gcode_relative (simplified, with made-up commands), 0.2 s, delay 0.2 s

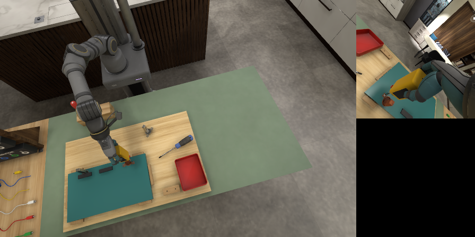R 679 2 1092, -1 0 -100, 100 0 -1, 36, tips 13 14 104, 18 62 105, 3 63 105. Base. Camera 920 246 1774, -43 4 -90, 25 96 -8

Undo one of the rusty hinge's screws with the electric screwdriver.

G91 G1 X0.2 Y0.3 Z-2.8 A0.0 B0.0 C0.0 S21.3
